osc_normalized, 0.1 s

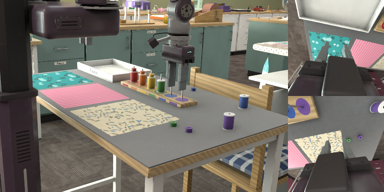R 283 -271 107, 0 1 -100, -1 -100 -1, 40. L 312 362 160, 0 0 -100, -1 -100 0, 46. Base. Camera -456 -1074 378, 58 76 -28, 80 -60 3

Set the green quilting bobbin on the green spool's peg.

[-0.074, -0.074, -0.043, 0.000, 0.000, 0.000, 0.14, 0.000, 0.000, 0.000, 0.000, 0.000, 0.000, 0.02, 0.000, 0.000, 0.000]
